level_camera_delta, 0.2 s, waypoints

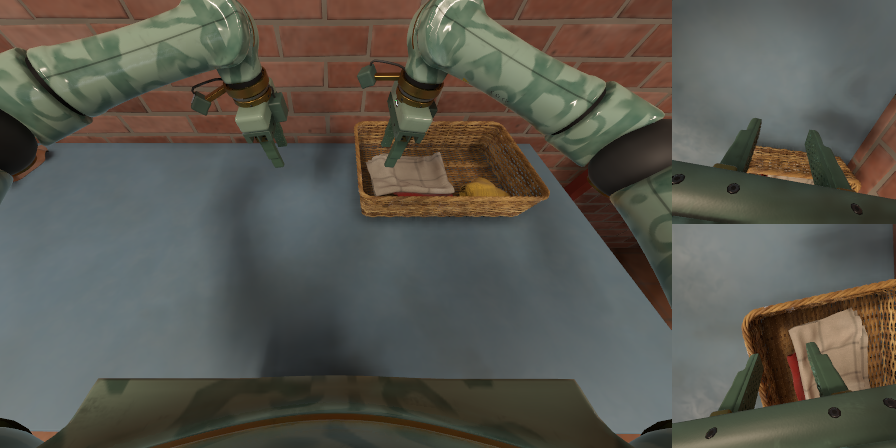R 113 310 396, -14 99 9, -2 -10 100, 50. L -120 309 394, 14 99 9, -1 -9 100, 51. Base. Head 0 56. Camera 497, 0 83 56, 100 0 0

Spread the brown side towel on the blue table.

R500500500 L500500500500500500500 B500547501
